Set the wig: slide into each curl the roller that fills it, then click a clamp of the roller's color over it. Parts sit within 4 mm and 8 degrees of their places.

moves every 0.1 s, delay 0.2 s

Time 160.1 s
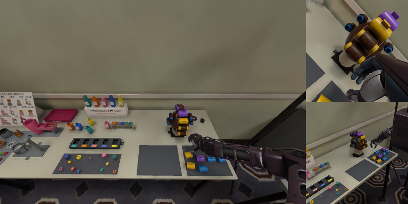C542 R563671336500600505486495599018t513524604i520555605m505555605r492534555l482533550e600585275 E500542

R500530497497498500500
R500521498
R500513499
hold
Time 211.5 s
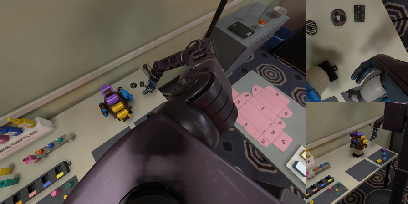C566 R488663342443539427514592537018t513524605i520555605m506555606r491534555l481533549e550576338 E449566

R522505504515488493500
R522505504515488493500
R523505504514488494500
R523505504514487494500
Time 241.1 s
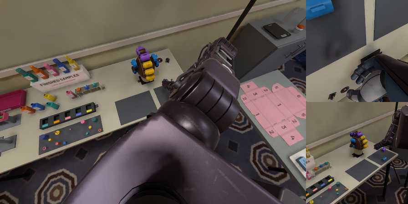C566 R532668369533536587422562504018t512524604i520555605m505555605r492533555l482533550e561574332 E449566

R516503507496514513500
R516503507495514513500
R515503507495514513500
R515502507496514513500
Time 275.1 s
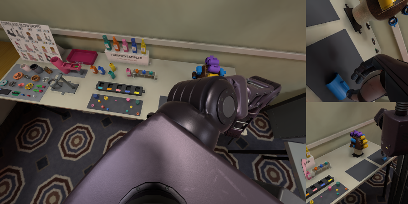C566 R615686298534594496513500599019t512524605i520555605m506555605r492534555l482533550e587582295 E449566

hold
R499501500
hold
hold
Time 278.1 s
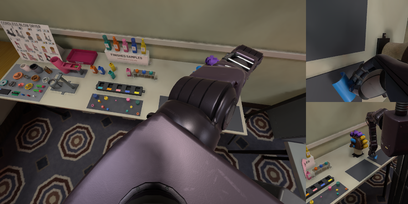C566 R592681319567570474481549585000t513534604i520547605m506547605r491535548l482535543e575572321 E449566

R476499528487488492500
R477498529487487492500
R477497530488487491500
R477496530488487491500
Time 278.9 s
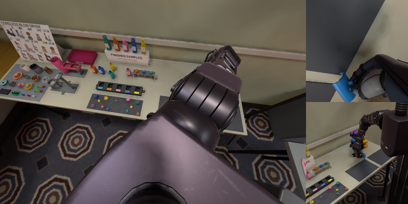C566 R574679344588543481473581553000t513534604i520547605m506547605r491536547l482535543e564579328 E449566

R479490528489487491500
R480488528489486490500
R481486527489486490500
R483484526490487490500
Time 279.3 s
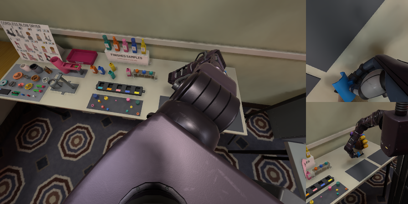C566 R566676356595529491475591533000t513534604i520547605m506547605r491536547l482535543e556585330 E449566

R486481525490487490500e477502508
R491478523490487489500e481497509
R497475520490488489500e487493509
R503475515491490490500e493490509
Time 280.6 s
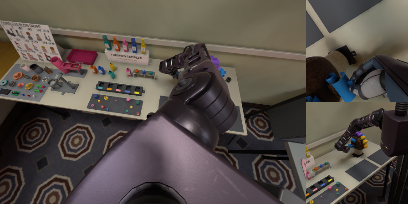C566 R562659376598502520498600500000t513534604i520547605m506547605r491536547l482535543e544583336 E449566

R501499498
hold
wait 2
R502499499496503504500t501518492m498488494
R505498499492504507500
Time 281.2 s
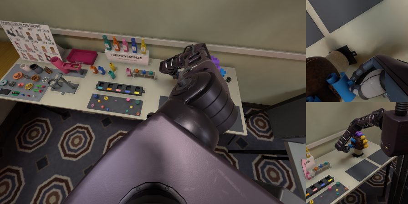C566 R562659375598502520497600500000t513534604i520547605m506547605r491536547l482535543e544583336 E449566

R509498499494503506500
R510499498
R510499497500501500500
R510499497
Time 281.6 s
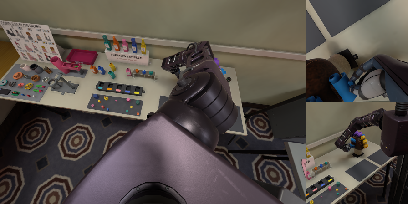C566 R565659375598511515490599493000t512534604i519547605m501545605r491536547l482535543e547580336 E449566

R511499497
R514499498
R513499498
R512498499
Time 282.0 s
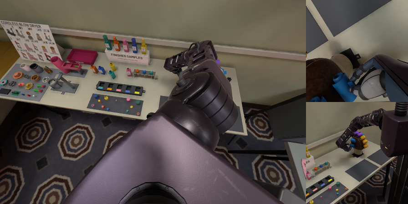C566 R568659374598511515490599493000t512533604i519546604m501545605r491536547l482535543e550580336 E449566

hold
Rt504521491m503492495
R511498499
R504499499500500499500
R497499499500500500500
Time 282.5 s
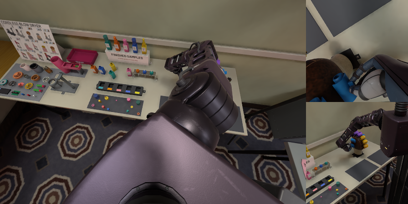C566 R569659374598512515489599493000t512533604i519546604m503545605r491536547l482535543e551580336 E449566

R496499499
hold
hold
R500500498
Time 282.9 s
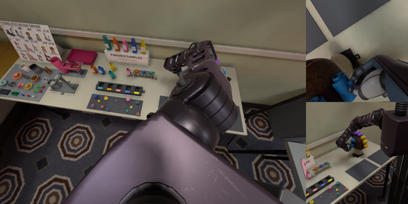C566 R566659375598512515489599493000t513533604i520547604m505546605r491536547l482535543e548580336 E449566

R502500497
R502500497
hold
hold
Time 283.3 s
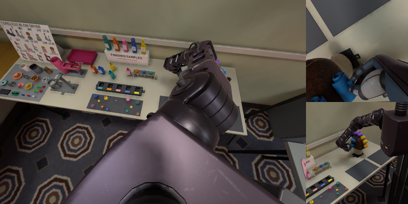C566 R567659375598512515489599493000t513533604i520547604m505545605r491536547l482535543e549580336 E449566

Rt501511497i499496499m500495498
Rt501500500i500500501m500499500
Rt500498500i500502500m500502500
Rt500496500i500505500m500504500
Rt500493500i500509500m500508500r500500501l500500501
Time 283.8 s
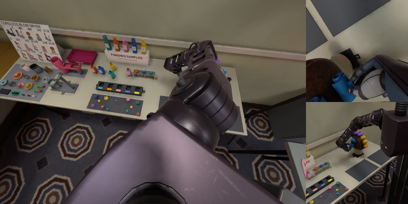C566 R567659374598512515489599493004t512530605i519547605m505546605r491536547l482535543e549580336 E449566

Rt500493499i500506500m500507500r500497503l500498504
Rt500496499r500498505l500499503
Rt500499500r500499503l501498503
R495499500r500500502l501499504
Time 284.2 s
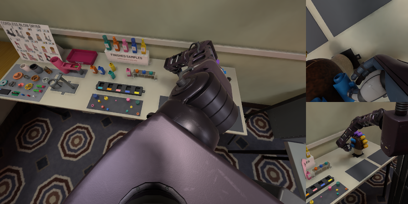C566 R567659374598512515489599493017t512524604i519554605m505553605r492534549l482534545e549580336 E449566

R488499501r500500502
R480507497501499502500
R474519487502496505500i501500501r500500502
R472519476502496507500r500500502l500500501
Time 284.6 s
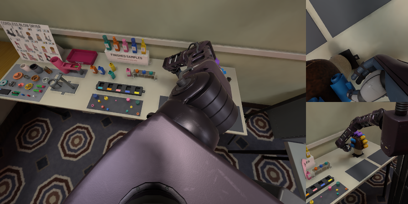C566 R563660374598513515488599494018t512524605i519554605m505554605r492534553l482532549e547581336 E449566

R473505466501497506500
R475489465500499504500r500500501e509485504
R477477471499501501500r500500501e502479509
R477472478498502499500e491473515
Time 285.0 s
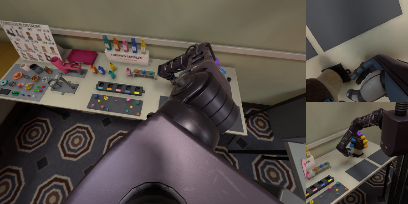C566 R552663363596520520481598494018t512524605i520555606m505554605r492534555l482532550e549580336 E449566

R477472484498503497500e478470519
R478472489499503495500e470470519
R479473493499503494500e468473516
R482477495500502495500e471477512
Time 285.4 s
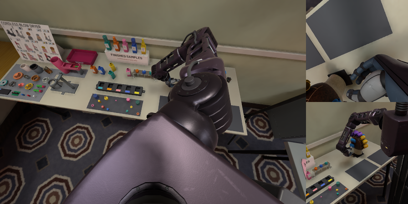C566 R544654356597519518482598493018t512524605i520554606m505554605r492533555l482532550e545571341 E449566

R487482497500502496500e477483508
R491488498500502497500e485490504
R495493498500501498500e491495502
hold
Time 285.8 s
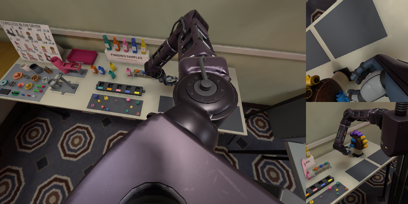C566 R538645354598513515488599493018t512524605i520554606m505554605r492533555l482532550e534562346 E449566

hold
hold
hold
hold
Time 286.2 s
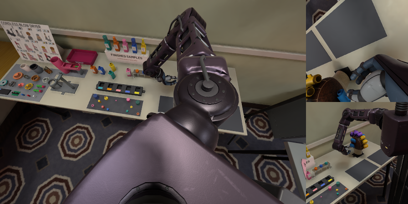C566 R537644354598512515489599493018t512524605i520554606m505554605r492533555l482532550e531560347 E449566

hold
hold
hold
hold
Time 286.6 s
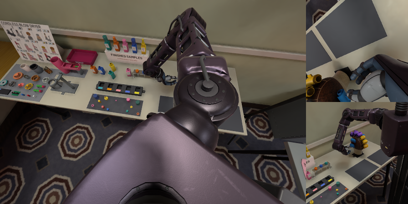C566 R537644354598512515489599493018t512524605i520554606m505554605r492533555l482532550e531560347 E449566

hold
hold
hold
hold
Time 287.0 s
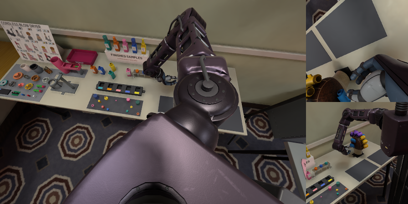C566 R537644354598512515489599493018t512524605i520554606m505554605r492533555l482532550e531560347 E449566

done
